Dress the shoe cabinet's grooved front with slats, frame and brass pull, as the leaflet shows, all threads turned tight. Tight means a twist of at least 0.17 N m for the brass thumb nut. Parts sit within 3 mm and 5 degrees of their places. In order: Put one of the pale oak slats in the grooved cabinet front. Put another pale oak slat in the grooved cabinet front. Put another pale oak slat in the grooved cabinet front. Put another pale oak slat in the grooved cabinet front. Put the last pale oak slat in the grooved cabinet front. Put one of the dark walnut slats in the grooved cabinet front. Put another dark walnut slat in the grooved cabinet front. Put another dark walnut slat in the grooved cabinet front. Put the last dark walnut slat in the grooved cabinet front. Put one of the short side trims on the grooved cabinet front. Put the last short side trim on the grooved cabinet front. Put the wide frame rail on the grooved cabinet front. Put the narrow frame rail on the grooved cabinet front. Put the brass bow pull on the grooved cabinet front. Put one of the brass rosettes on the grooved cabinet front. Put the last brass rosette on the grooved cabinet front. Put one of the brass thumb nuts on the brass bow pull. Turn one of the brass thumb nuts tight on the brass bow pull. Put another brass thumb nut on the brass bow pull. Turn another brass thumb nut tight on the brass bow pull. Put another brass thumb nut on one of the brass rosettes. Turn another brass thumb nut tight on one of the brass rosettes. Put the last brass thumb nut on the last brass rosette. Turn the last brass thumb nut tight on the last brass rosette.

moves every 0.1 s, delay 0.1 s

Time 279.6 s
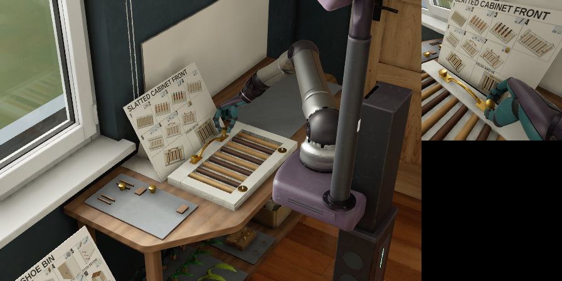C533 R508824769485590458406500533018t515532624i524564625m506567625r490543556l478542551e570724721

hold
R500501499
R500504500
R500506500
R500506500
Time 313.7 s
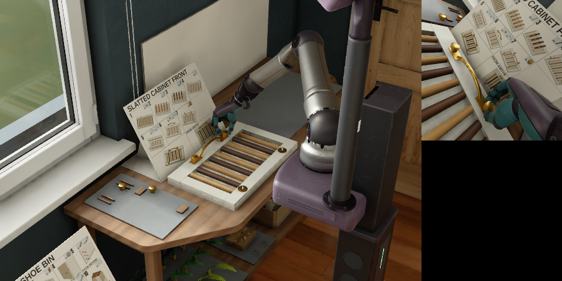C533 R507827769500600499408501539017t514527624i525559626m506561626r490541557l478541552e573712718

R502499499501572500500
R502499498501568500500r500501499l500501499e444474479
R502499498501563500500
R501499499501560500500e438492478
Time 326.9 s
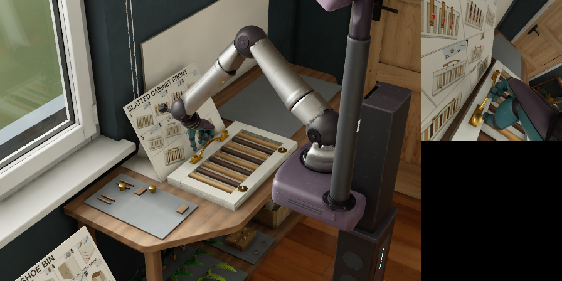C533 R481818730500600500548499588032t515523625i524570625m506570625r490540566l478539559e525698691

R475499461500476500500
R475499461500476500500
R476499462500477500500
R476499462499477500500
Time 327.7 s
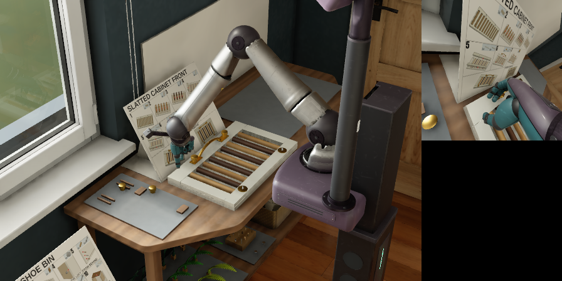C533 R464818704501600500494500600032t515523625i524570625m506570625r490540566l478539559e519694681

R474499466499476501500
R472499471500476500500
R471499476500476500500
R469499483500477500500
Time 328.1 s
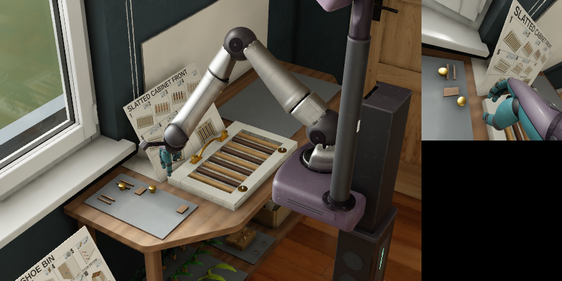C533 R454818692501600500463500593032t515523625i524570625m506570625r490540566l478539559e517694678

R467499488500477500500
R465499493500476501500
R463500498500476501500
R461499503499476501500
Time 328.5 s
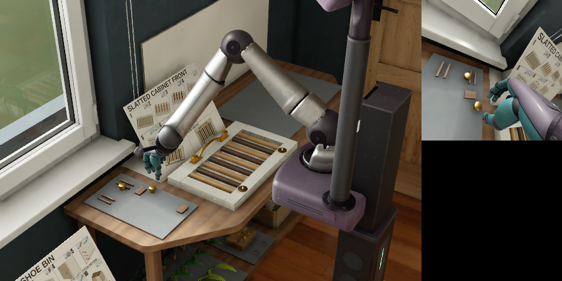C533 R443818689501600501442500582032t515523625i524570625m506570625r490540566l478539559e515697678

R459499508499476500500
R457499511500476500500
R457500512500477501500
R460508512500478501500
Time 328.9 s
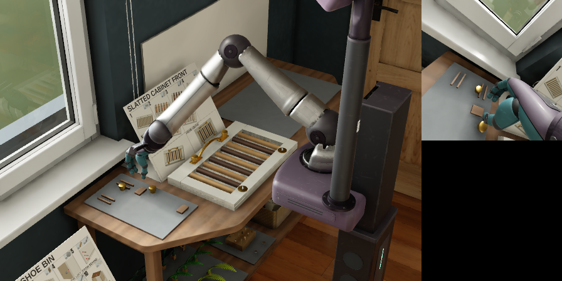C533 R429818691501600500422501562032t515523625i524570625m506570625r490540566l478539559e514704682

R465517511500481501500
R477526508500487501500
R488527504500493501500
R497520501
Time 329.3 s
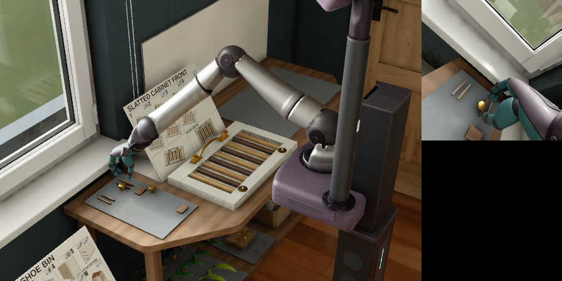C533 R418825695501600500411501545032t515523625i524570625m506570625r490540566l478539559e511716687

R500510500
hold
hold
hold
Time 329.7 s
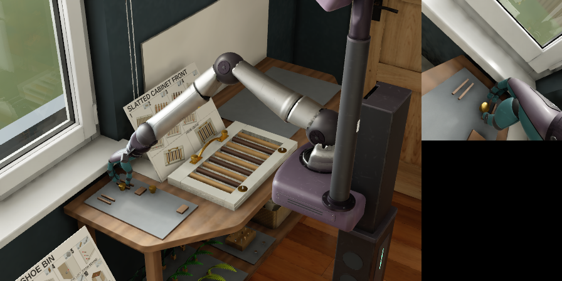C533 R417828695500600500410500544032t515523625i524570625m506570625r490540566l478539559e510718687

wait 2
R502505500
R502510500
R501514500499500501500
R500514500
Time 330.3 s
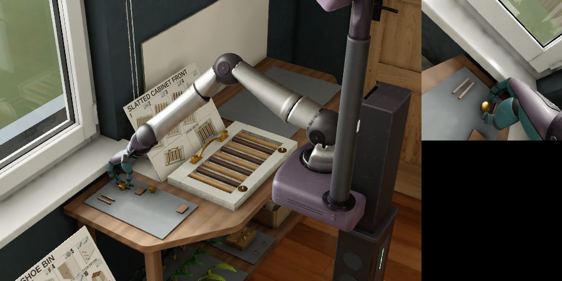C533 R418830695501600500410500544032t515523625i524570625m506570625r490540566l478539559e510720686

hold
R501505500
hold
Rt500506500i500495500m500496500
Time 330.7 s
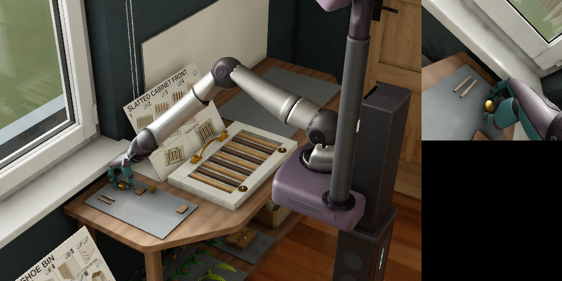C533 R417833695500600500410500544032t515523625i524570625m506570625r490540566l478539559e509722686

hold
Rt500506500i500495500m500496500
Rt500505500i500495500m500496500
Rt500505500i500495500m500496500
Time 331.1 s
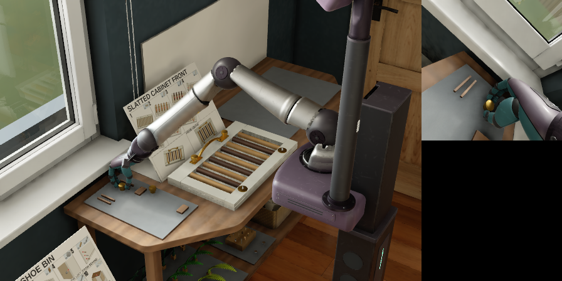C533 R417833695500600500410500544021t515529625i524565626m506565625r490540566l478539559e509722686

Rt500500499i500499500m500496501
Rt500504498i500498499m500499499
Rt501510497i499495498m500497498r500500498l501500499
Rt501516496i499493498m500496497r500500497l501500497
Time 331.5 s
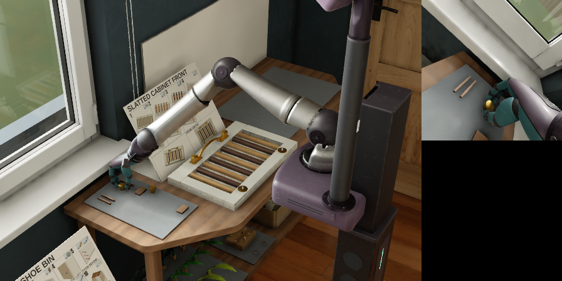C533 R417833695500600500410500544020t515529624i524564625m506564625r490540566l478539559e509722686

Rt501516496i499493498m500494498
R502497500i499492498r500500497
R502488500r500500497l500500498
R503477500t502514496l500500498
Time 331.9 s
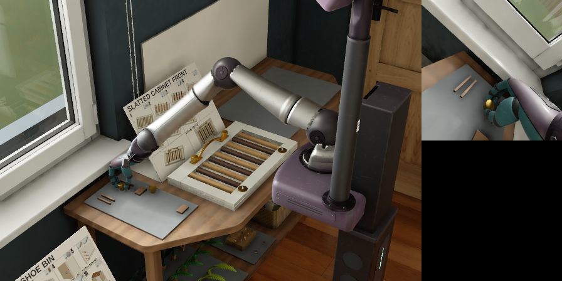C533 R417833695500600500410500544018t515531624i524564625m506564625r490540563l479539557e509721686

R510465499500496500500r500500497l500501498
R521461499500492500500r500500497l501501498
R535469499500486500500
R546482497500481500500r500501498l500501498
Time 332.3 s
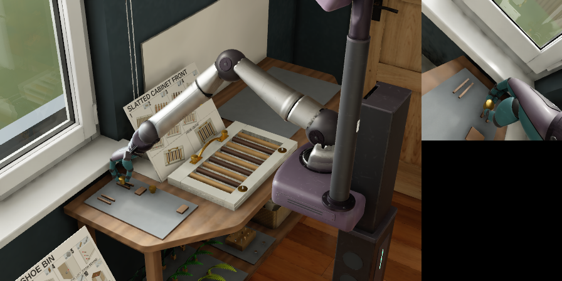C533 R421823694500600500408500540018t515531624i524564626m506564625r490540559l479540554e516711689

R552494496500478500500
R554499495500477500500e530477515
R555500495500477500500r500501499l500501498e516471497
R556500494499477500500e507468483
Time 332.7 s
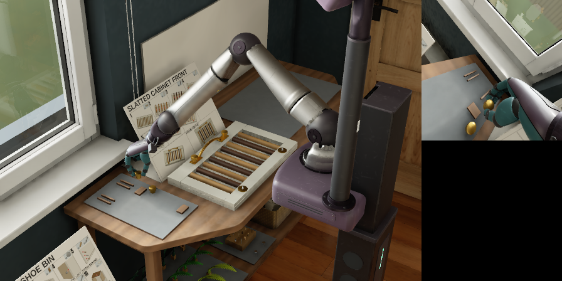C533 R437820694499600500401499516018t515531624i524564626m506564625r490541558l479541552e526702694

R556500495499477500500
R557500495499477500500r499501499e514479496
R557501495500477499500e520486505
R556501495500477499500e520488507
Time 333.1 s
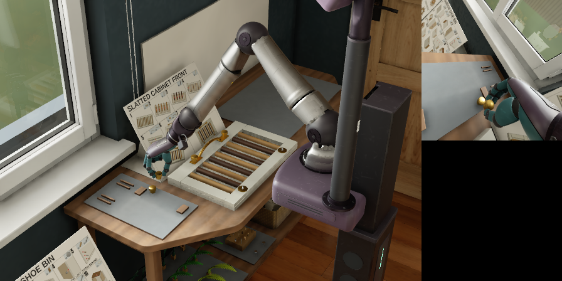C533 R457820692499600500401499486018t515531624i524564626m506564625r490542556l478542551e531693692

R555501495500477499500e518489505
R555500495499476500500e516490503
R555500496499476500500
R555500496499477500500
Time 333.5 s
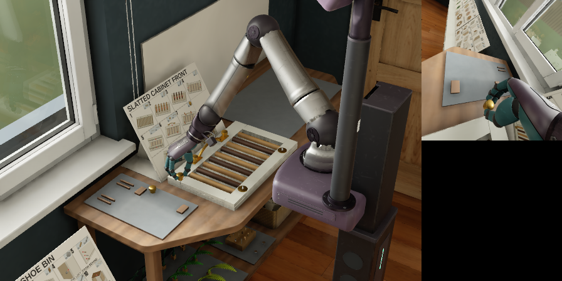C533 R473820691499600500407500463018t515531624i524564626m506564625r490542556l478542551e537690694

R554500496500477500500
R554500496500477499500
R554500496500476499500
R554500496500476499500e510494501
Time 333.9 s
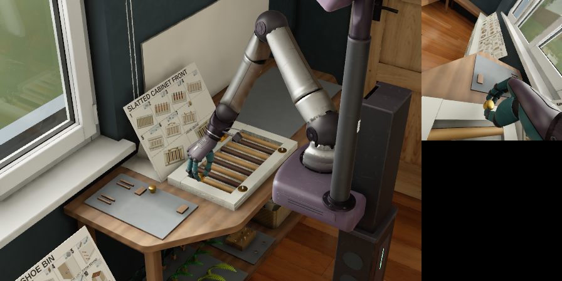C533 R491820689499600500420500440018t515531624i524564626m506564625r490542556l478542551e543687695

R554500496500477500500e509495501
R554500496500477500500
R553500496500478500500
R549501496500478499500
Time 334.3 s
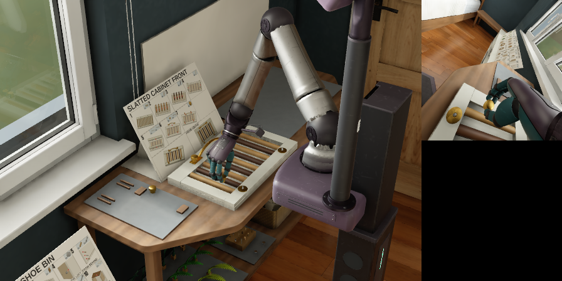C533 R509820688499600500439499421018t515531624i524564626m506564625r490542556l478542551e547685696

R539506497500483499500
R527510498500488499500
R515510499
R506506499500497500500
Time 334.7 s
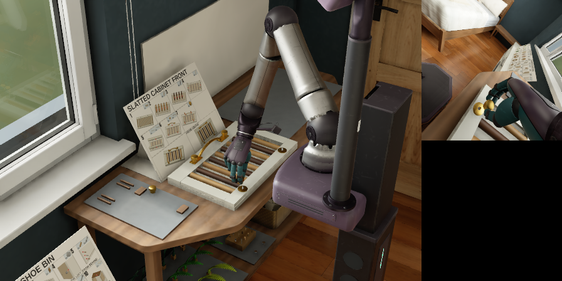C533 R521822687500600500455500411018t515531624i524564626m506564625r490542556l478542551e548687698

R502502499t503513496i498491497m499493497r500501499
hold
hold
R500499500
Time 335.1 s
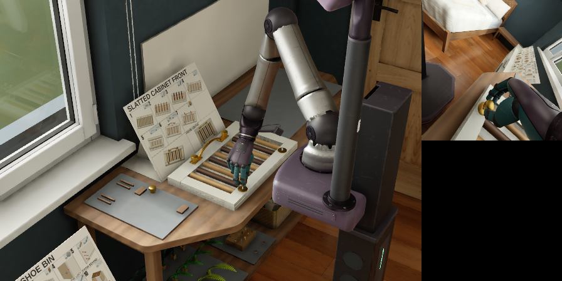C533 R522823687500600500457500410017t516531624i524564625m506563624r490543556l478542550e548687698

R499499501 B498500500
R497499503t501514496i499492498m500495498 B496500500
R494499504 B493500500
R491499506 B490500500
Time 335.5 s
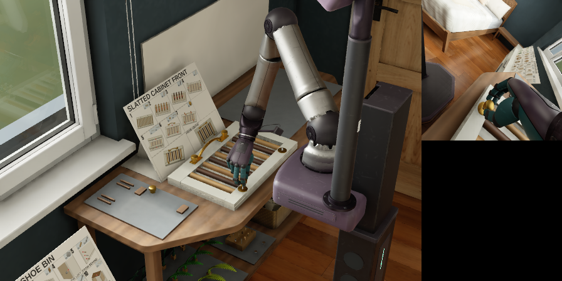C533 R522823687500600500457500410017t516531624i524564625m506563624r490543556l478542550e549687697

R488500508 B487500500
R487499509 B486500500
R486500509 B485500500
R485500510 B485500500
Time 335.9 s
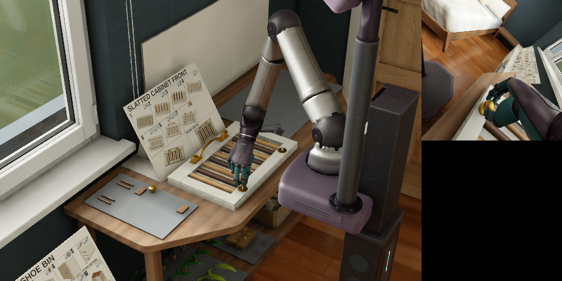C533 R522823687500600500457500410017t516531624i524564625m506563624r490543556l478542550e552688694

R485500510t500514496 B485500500
R487499509 B487500500
R488499508e491504498 B488500500
R490499507 B490500500
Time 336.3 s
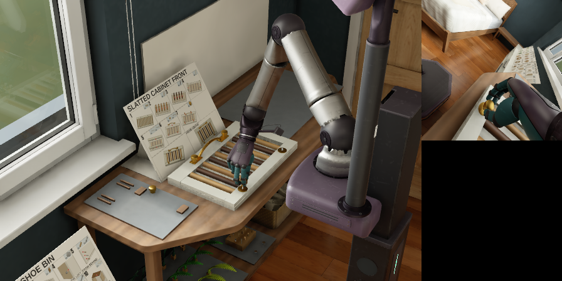C533 R522823687500600500457500410017t516531624i524564625m506563624r490543556l478542550e554690691

R492499505 B493500500
B496500500
R498500502
hold
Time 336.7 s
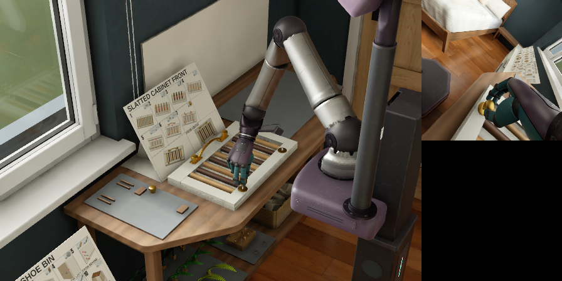C533 R522823687500600500457500410017t516531624i524564625m506563624r490543556l478542550e554691689

hold
hold
R501492499
R503485498
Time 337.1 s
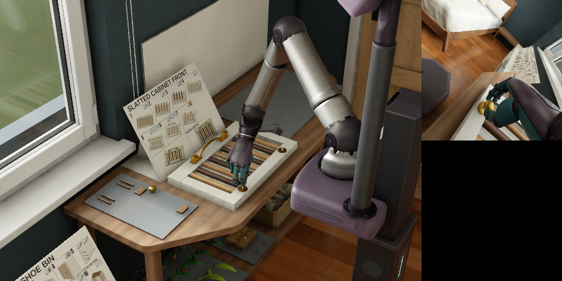C533 R522823687500600500457500410017t516531624i524564625m506563624r490543556l478542550e554690689

R511483492
R520487486
R524493484
R522497486
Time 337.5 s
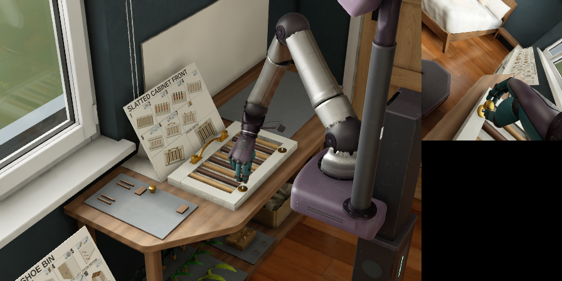C533 R526819684500600500457500410017t515531624i524564625m506563624r490543556l478542550e558685687

R514498491
R507499495
Rt500514496m501495498
hold
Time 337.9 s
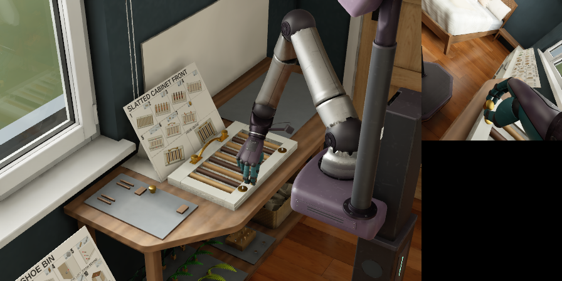C533 R530818682500600500457500410017t515531624i524564625m506563624r490543556l478542550e560684687

hold
hold
R503500497
R505502494500499500500e508502505
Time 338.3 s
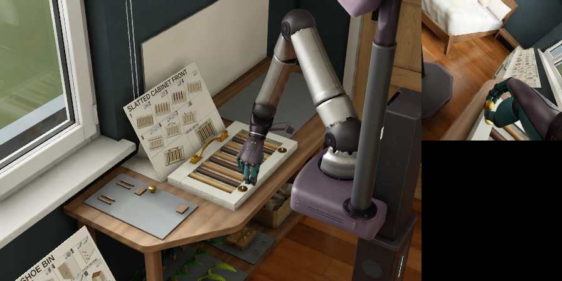C533 R530818681500600500457500410018t515531624i524564625m507563625r490543556l478542550e560684687

R508504490500498500500e517503511
R510505487e527506517
R511506485500497500500e535509521
R510505486500497500500e542513524
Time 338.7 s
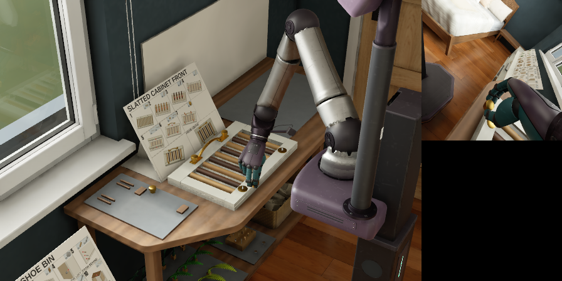C533 R532820678500600500458500409018t515531624i524564625m507563625r490543556l478542550e567686691

R508504488500497500500e546517525
R503501493e548520524
R499499499500499501500e547523522
R495496505500500501500e545524520
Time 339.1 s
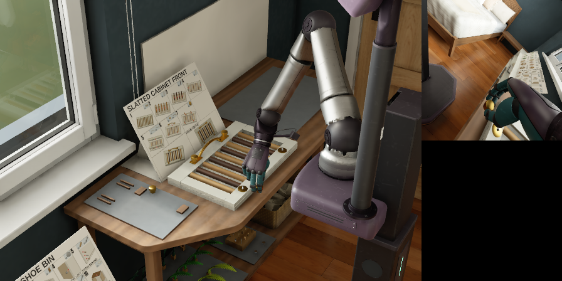C533 R535821675500600500461500408018t515531624i524564625m507563625r490543556l478542550e583692699

R492495511500502501500e542525517
R490493515500503500500e538525515
R490492516500504500500t502514496i498491497e532523511
R492493514500504500500e525518508
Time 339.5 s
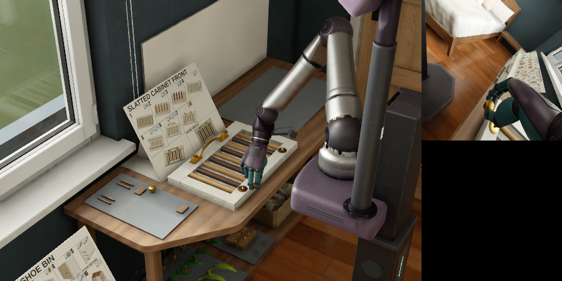C533 R532820678499600500459500409018t515531624i524564625m507563625r490543556l478542550e596700705

R496495509e516511504
R498497504e508506502
hold
R500499500
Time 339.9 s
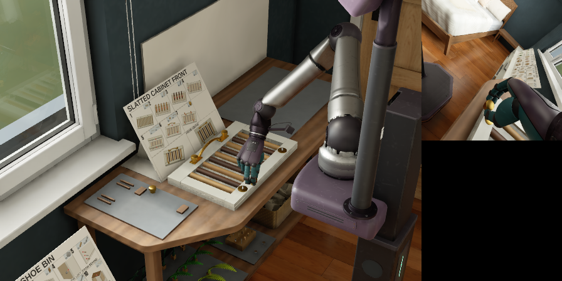C533 R530818682500600500457499410018t515531624i524563625m507563625r490543556l478542550e600703706

hold
hold
R495501502
R489503506
R481505511501500500500
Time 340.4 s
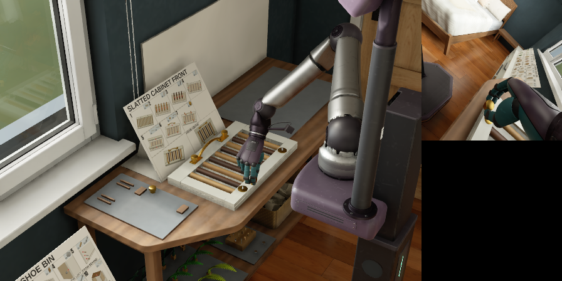C533 R529819683499600500457499410018t515531624i524563625m507563625r490543556l478542550e599704706

R478507514
R482510511
R488512507
R495510503
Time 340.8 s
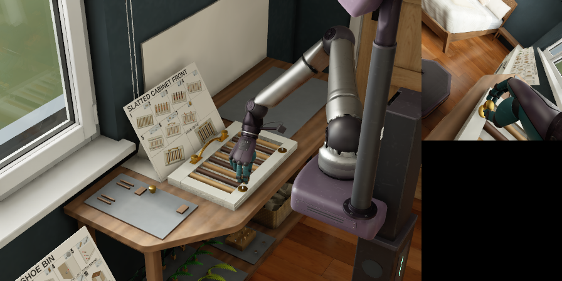C533 R522822687500600500457500410018t515531624i524563625m507563625r490543556l478542550e593708708

Rt503514496
hold
hold
R501499499
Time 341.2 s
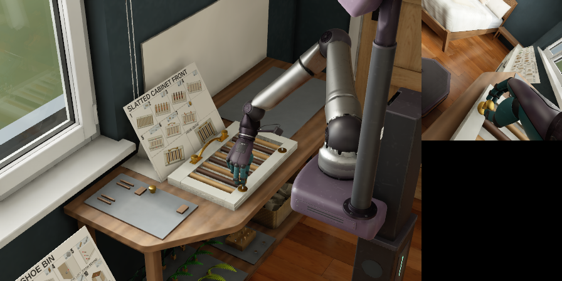C533 R522823687500600500457500410018t516531624i524564625m507563625r490543556l478542550e593709709

hold
R501500499
R502503499
R502505499
R502506499
